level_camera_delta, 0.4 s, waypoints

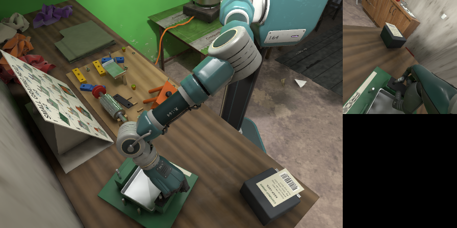R -12 691 294, -1 100 1, 86 1 -51, 13, tips 17 27 107, 17 65 108, 6 45 63, -10 42 56, -22 42 51. Base. Camera 1556, -1 77 64, 100 2 0

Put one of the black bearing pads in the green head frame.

R499507500500500500487t500505498i501494498m500500500r500500500l501499501 B500500500
